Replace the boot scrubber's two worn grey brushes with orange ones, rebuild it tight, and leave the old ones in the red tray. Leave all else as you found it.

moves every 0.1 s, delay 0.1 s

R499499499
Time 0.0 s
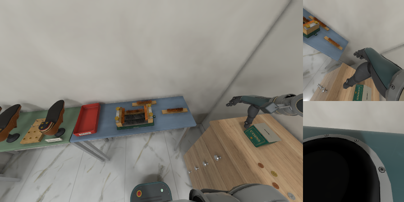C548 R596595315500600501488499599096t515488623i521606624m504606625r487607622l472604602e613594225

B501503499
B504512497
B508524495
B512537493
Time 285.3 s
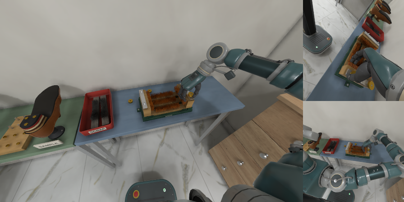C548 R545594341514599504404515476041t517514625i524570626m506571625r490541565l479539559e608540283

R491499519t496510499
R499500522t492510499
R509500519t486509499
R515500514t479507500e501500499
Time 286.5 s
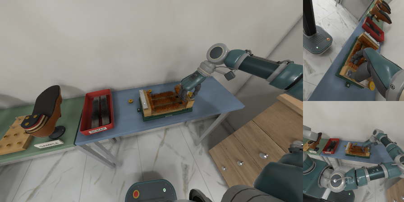C548 R546594341514599503404514476034t513521624i524570626m506571625r490541565l479539559e608541283

R489499524t480501497
R498499528t476506497e488495514
R508499526502498501500t471509497
R516499521502497503500t468507497
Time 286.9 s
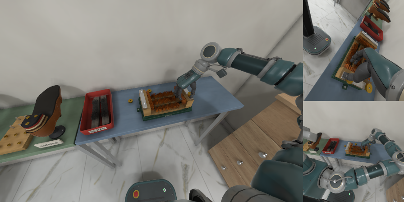C548 R542594346514599502404514478041t529515625i524570626m506571625r490541565l479539559e604540289

R522498512500497509500t464504498
R524498505499497514500t464497499
R517498504500498511500t464496498
Rt489502497
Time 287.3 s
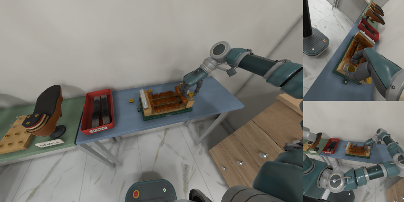C548 R550593348503600502403504478035t508520625i524570626m506571625r490541565l479539559e608542285

R499497496t511501501
R499498496500499500500t517501502r500500501
R500498498t515499502i499502500m500502500
R499498504
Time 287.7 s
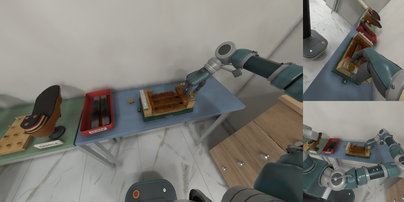C548 R552593347499600501403500476033t508522624i524570626m506571625r490541565l479539559e609543282

R497497509
R497495510
R498493508
R499489503
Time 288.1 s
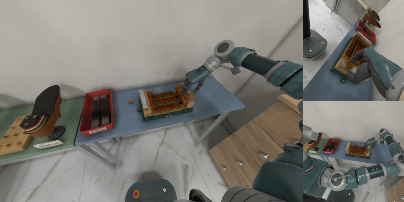C548 R551592350499600501403499476036t515521624i523572626m506573625r490541566l479539559e607543285

R499487499
R501490490
R502495484e507497490
R501498487e506498491
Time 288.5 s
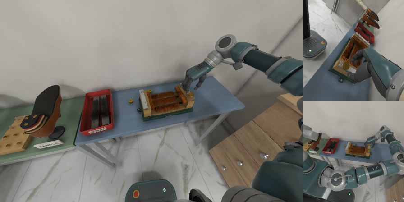C548 R551588350499600501403500476036t515521624i523572626m506573625r490541566l479539559e607542285

R499498494
hold
R499500499
hold
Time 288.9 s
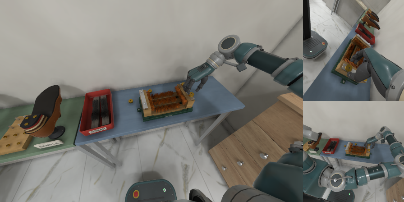C548 R551587347499600501403500476036t515521624i523572626m506573625r490541566l479539559e608541283

hold
hold
R500500498
hold
hold
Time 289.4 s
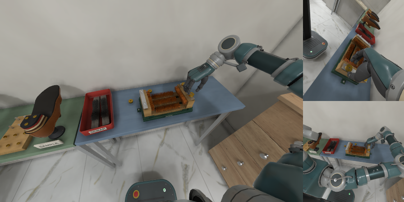C548 R552587347499600501403500476036t515521624i523572626m506573625r490541566l479539559e609541282

hold
R498505499
R498510500499500499500
R499513499
R499512499
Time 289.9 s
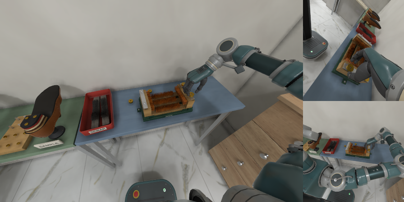C548 R552590347500600500403500476036t515521624i523572626m506573625r490541566l479539559e608542283

R499508498
hold
hold
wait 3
R499499500
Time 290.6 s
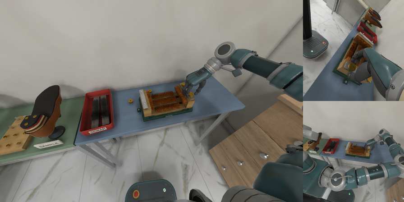C548 R551593347500600500403500476036t515521624i523572626m506573625r490541566l479539559e608543283

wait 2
R499499499
hold
Rt500501500i500498500m500499500
R499499499501500500500t500506499i500496499m500497499r500500499
Rt500502500i500499500m500498500r500499500
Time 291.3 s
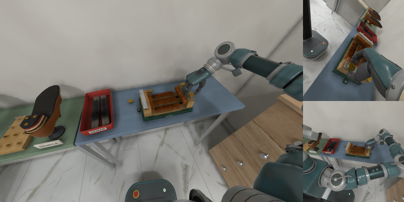C548 R551593347500600500403500476035t515522624i523571626m506572625r490541566l479539559e608543283

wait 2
Rt500499500
R499500498
hold
R500499498500499500500
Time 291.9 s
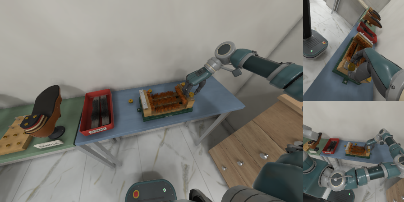C548 R551593347500600501403500476032t515523624i523570626m506571625r490540566l479539559e608543283

R499499499500495500500
R499500499500489500500
R499500500500475500500
R499500499500460500500e477497528
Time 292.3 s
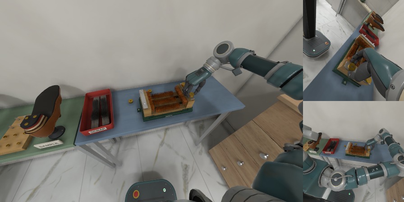C548 R552593347500600501406500465032t515523624i523570626m506571625r490540566l479539559e607543284

R498500499500452500500
R499499499500451500500e471495529
R500499499500451500500
R499499499500451499500
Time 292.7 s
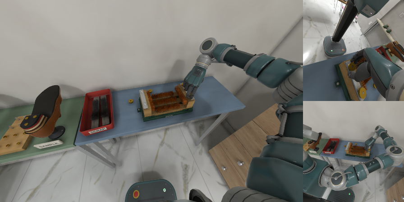C548 R552593347499600501448500414032t515523624i523570626m506571625r490540566l479539559e597542296

R499500499500452499500e475491519
R499499499500455499500e478480512
R499498499500471499500
R499499498500488500500
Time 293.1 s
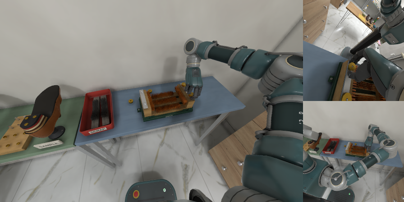C548 R552593347499600501511501401032t515523624i523570626m506571625r490540566l479539559e588537303

R500500499
hold
Rt500502500i500496500m500497500
Rt500505500i500494500m500495500
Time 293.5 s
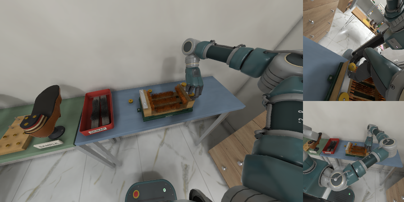C548 R552593347499600501516501401032t515523624i523570626m506570625r490540566l479539559e586536303

R499500499500502499500i500494500m500495500
R499500499500503500500t500504500i500498499m500496500
R499500499500507500500t501503499i500496499m500498499
R499500499501518500500t501512497i499492498m499494498r500501498l500500498e505500497
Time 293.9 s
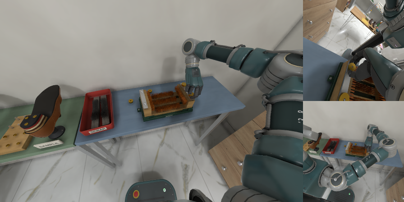C548 R552593347499600501512501401025t515527624i524566626m507567626r490540566l479539559e586536304

R499500499501530500500t502520494i499488497m499490496r500500497
R500500499500542500500t502517495i498489497r500500497l501500497
R500500498500550500500t502518495i498488497r500500497e524505481
R499500498500553500500t502516495i498490497m500492497r500500497l501501498
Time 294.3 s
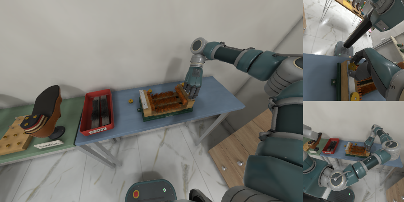C548 R552593347500600501466501406021t514529624i524565626m506565625r490540563l479539557e591538301

R499499498500554500500t503518495i498489497m500491497r500500497l500500498e530502471
R499500499500554500500t503520493i498488496r500500497l500500498
R499500499500554500500t504521493m500491496l500500498
R499500498500554500500t503517495i498490497m500493497r500501497l500501498e530507460
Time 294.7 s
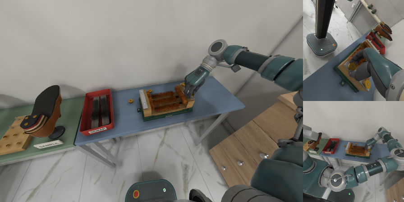C548 R552593347500600500410500457021t514529624i524564626m506564625r491540559l479539554e603538289

R499500498500554500500t503514497i498491498m500494498l500501498
R499500498501552500500t503516495i498490497m500493497e523505460
R499500498501550500500t503517495r499501499l500501499
R499500498500547500500t503515496i498491497m500493498
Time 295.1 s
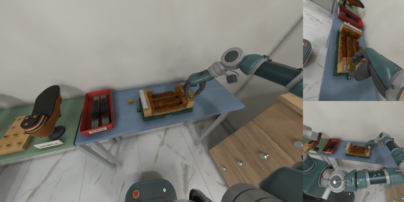C548 R552593347500600500405500531021t514528624i524564626m506565625r491541557l479541552e614541273

R499500499500544500500t504515496r499501499l500501499
R498500499500543500500r500502499
R498500498500542499500t504514496e503508494
R499500498500543499500m501494497
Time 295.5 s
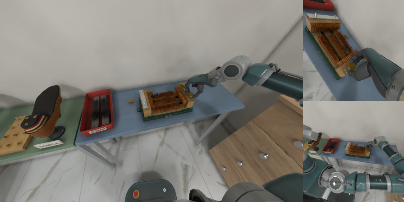C548 R551593347498600500441499581021t514528624i524564625m506565625r490542556l478542551e618543264

R499500499500544499500
R499500499500546499500
R498500499500549499500t505517495i498489497m500492497
R498500499499553498500t505520494i498488497m499490497
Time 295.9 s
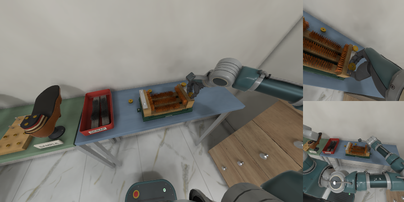C548 R551593347498600500501500600021t514529624i524564626m507565625r490543556l478542551e617543267

R498500499499554498500i497487496
R499500499499555498500
R499500499500555499500t505517495i498489497m500491497e464480542
R499500499499555499500t505516495m501492497
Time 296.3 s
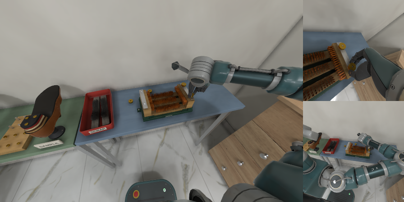C548 R551594347498600501570501571021t514529624i524564626m505565625r490543556l478542551e607536283

R499499499499554499500t504515496i498490497m501493497e466489533
R499500499498554499500t504514497m500494498e465488529
R499500499498555499500t503513497i498491497m500494498e465481523
R499499499499548498500
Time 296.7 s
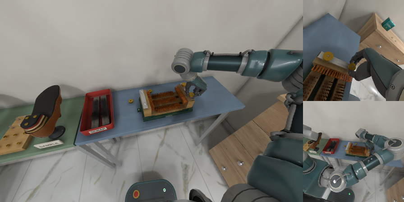C548 R552594347498600501600502502021t515528624i524564626m506565625r490543556l478542551e593530296

R498499499499529498500t503512497m500495499
Rm500495498
R499499499t503511497i498491498
hold
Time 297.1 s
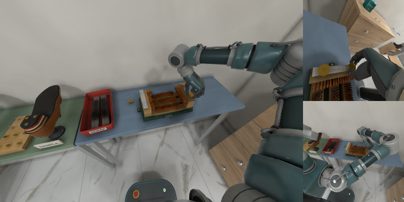C548 R552594347499600501594501467022t515528624i524565626m506565625r490543556l478542551e586527301

R499499499500499500500t502507498i499494498m500497499
R499499499500495500500t500502500i500499500m500499500
R499499499500485500500t500499500i500501500m500501500e503496496
R499499500500467500500t500499500i500501500m500502500
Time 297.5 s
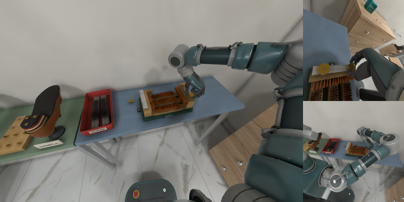C548 R552593347499600501596501472023t516527624i524566626m506566626r490543556l478542551e586527301

R499500499500452500500t500498500i500502500m500502500
R499500498500444500500t500497500i500503500m500502500e530501474
R499499498501443500500t499496500i500504500m500504500
R499499498501443500500i500504500m500503500r500499502l500499501
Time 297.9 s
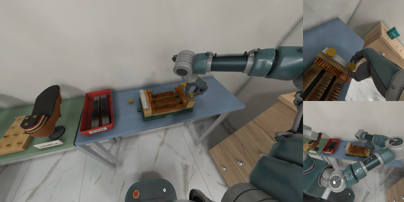C548 R552594347499600500592501539029t516525624i524568626m506568626r490543556l478542551e594526294

R499500498500443500500t500499500r500498504l500499504
R499500499500443500500i500500499r500499503l501498506
R499499499500444500500r500499506
R498499499501446501500l500500503
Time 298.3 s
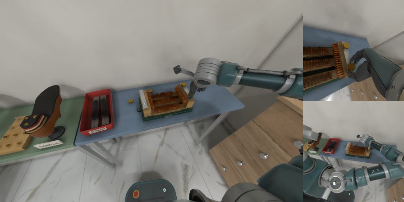C548 R552594347500600500535500594035t515523624i523575626m506571626r490541560l478540555e609534278

R494498498501448501500i501494499r500499504l500500502
R492498498500451501500i503492499
R489498497500453502500i505491499
R487498495499454503500i507490499m501500500
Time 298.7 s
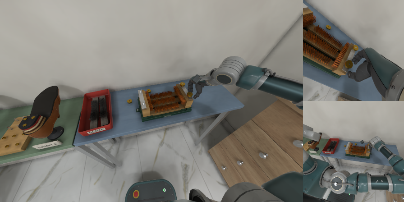C548 R553594348502600500468500595035t515523624i517575626m505571626r490540564l478540558e616543265

R484498492499453503500i509491499
R489499494500453501500i505496500
R501500500499454501500i501501500r500500501l501500501e494504517
R504501501499452501500i499504501
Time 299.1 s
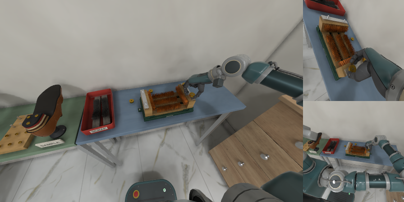C548 R552593347501600501418500557031t516522625i525567625m506571626r490540564l478540558e619545266

R501501500499448501500t499501500
R499500500499444501500i499502500
R498499499499442500500e472495545
R498499499500442500500r500500501
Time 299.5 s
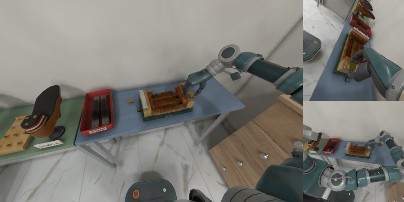C548 R552594347500600501401500486032t515523625i524570625m506571626r490540565l479540559e611545278

R499499499500443500500e466492541
R499500499499443500500
R499499499500442499500e465492533
R499500499500442499500
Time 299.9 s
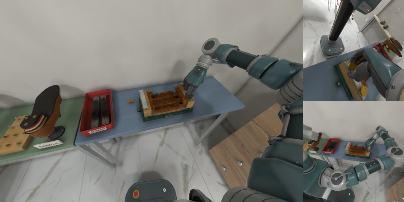C548 R551593347499600501443500418032t515523625i524570625m506571626r490540566l479540559e599542295

R499498499500443499500e471485520
R500499499500451499500e477483514
R500498499500472498500
hold
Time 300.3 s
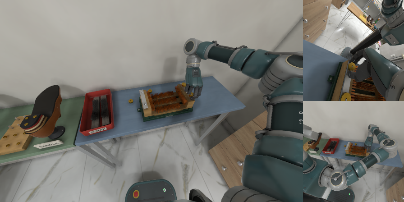C548 R552593347499600501512501401032t515523625i524570625m506571626r490540566l479540559e588537303

R500500499500499499500
hold
Rt500505500i500496500m500495500
R499499499500501500500t500506500
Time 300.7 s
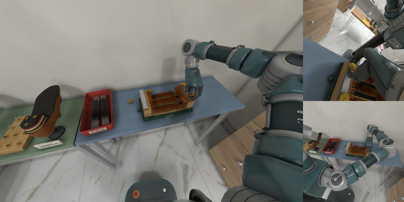C548 R552594347500600501515501401032t515523625i524570625m506571626r490540566l479540559e586536304

R499499499500502500500i500496500m500494500
R499499498500504500500t500503499i499500500m500499499
R499499498501509500500t501510497i499497499m500496498r500500498l500500499
R499500498501521500500t502518494i499493498m500493496r500500497l500500497e506500496
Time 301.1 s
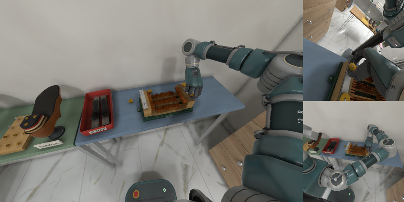C548 R552593347500600501511501401025t515526625i523567625m506566625r490540566l479540559e587537303

R500499498500534500500t502521494i499492498m499491497
R500499498500545500500t502521493i499492498r500500497l501500498
R500499498500552500500t502522493i499492498m499491497r500500497l501501498e525505480
R499499497500554500500r500500497l500500498
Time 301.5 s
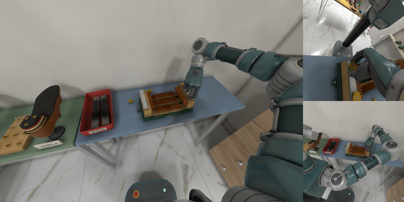C548 R552594347500600501461501408022t515528624i523565625m506565625r490540562l479540556e592538300

R499499498500555500500r500500497l500500498e531503469
R499499498500555501500t503522493r500500497l500500498
R499499498501555501500
R498499498501555500500r500501498l500501498e530504457
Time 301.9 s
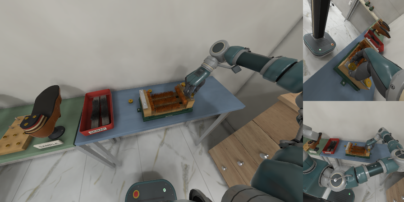C548 R552593347500600500407500462022t514528624i523565625m506565625r491540559l479540553e604539288

R498499498500554500500
R498499498500552500500
R498499498501550500500t504521493r499501499l500501499
R498499499501546500500
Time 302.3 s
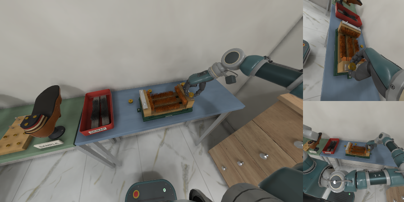C548 R552594347500600500407500536021t514529624i523565625m506565625r491541557l479541552e614541272

R498499499501544501500
R498499499500543500500i499492497r500502499
R498499499500542500500
R498499499500543499500e499504504
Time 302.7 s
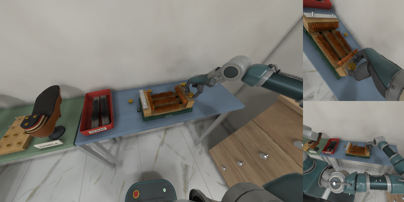C548 R551594347499600499445500584021t514529624i524565625m506565625r490542556l478542551e618544264

R498499499501546499500
R498499499501549499500
R499498499501552499500
R499499500500554500500
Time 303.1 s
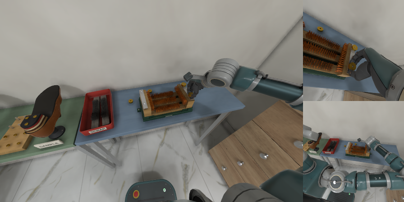C548 R551594347499600500508500600021t515529624i524565624m506566625r490543556l478542551e616543268

R499499500500555500500e471480543
R499499500500555499500e465476544
R499498500500555498500
R500498500499555499500e464487537
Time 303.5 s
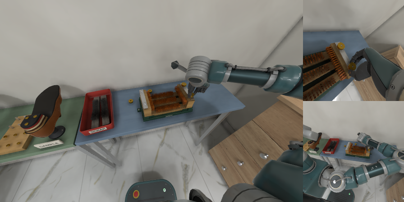C548 R551594347498600501575501566021t515529624i524565624m506566625r490543556l478542551e606535285

R500499499499555499500e464485531
R500499499500555499500e465482525
R500498499500554499500e468483520
R500498499500541499500t502518494i498492498m500491497e478489513
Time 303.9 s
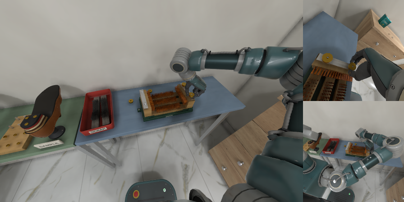C548 R552594347499600501600501494021t515529624i524565624m506565625r490543556l478542551e591528297

R500498498500520499500t503520493i498491497m500490496
R500498498500505500500t502517495i499493498m500492497
Rt502514496i499494499m500494498
Rt501516496m500494498
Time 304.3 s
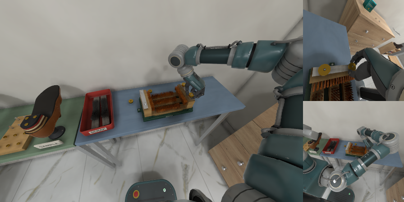C548 R552594346499600501594501467022t516528624i523565624m506565625r490543556l478542551e585526300

R500499499500497500500t501508498i499497499m500497499
R499499499500492500500t500501500i500500499m500500499
R499499499500479500500t500499500i500501500m500501500
R500499499500462500500t500499500i500502500m500502500e514496487
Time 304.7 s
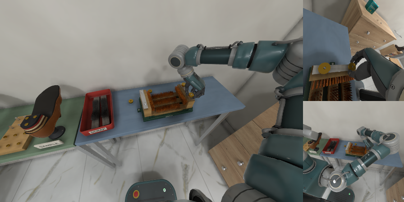C548 R552594347499600501597501474024t516527625i523566624m506566625r490543556l478542551e586526300

R499499499500451500500t500499499i500502500m500502500
R499499498501447500500t500498499i500502500m500503500
R499499498501447500500i500501500m500502500e532506470
R499499498500447500500t500498500r500499502l500499501e537517466
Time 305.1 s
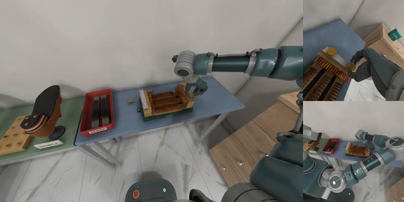C548 R552594347499600501591501542029t516525624i523569625m506569625r490543556l478542551e594525293

R498499499500447500500m500501500
R499500499500448500500i500501500r500498506l501498505
R499500499501448500500
R499499498501447500500t499499501i501501501r500500504l500499503
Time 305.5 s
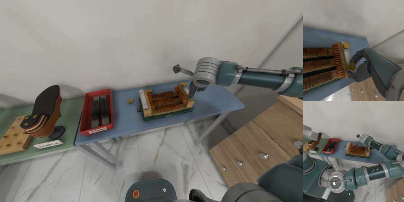C548 R551593347500600500538501593031t516524624i523569625m506570625r490541560l479540554e609533279

R500499498500449501500r500500503l500500502
R500499499500452501500
R500500500500455501500r500500502l500500502e508509483
R500500500501456501500r500500502
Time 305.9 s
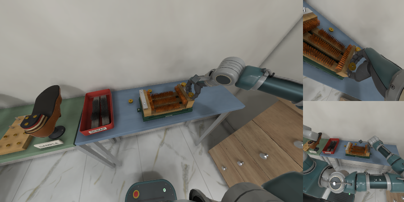C548 R551593347500600500468500595033t515523625i524570626m506570625r490541564l478540557e618543266

R500499500501457501500l500500502
R500500499500457500500r500499501
R499499499500455500500l501500501
R499499499500452500500
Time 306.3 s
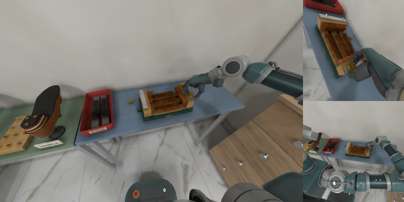C548 R552594347500600500419500559033t515523625i524570626m506570625r490540566l478539559e618544265

R499499499500449500500
R499499499500447500500e479493538
R498499499500447501500
R499499499500447501500e472492539
